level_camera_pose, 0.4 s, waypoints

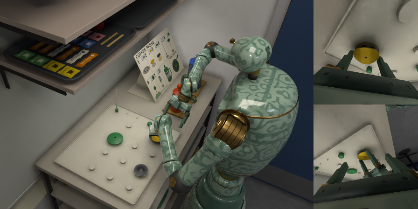R 152 1052 1070, -36 87 -34, 69 1 -72, 110. L 80 1131 1022, -5 91 42, -100 -1 -9, 71. Base. Camera 1165, 4 66 75, 100 -6 0
R538763517464587466569501428110 L520783505495591542400499491071 B500500500

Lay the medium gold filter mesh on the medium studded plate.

L520785505495591542400499491071
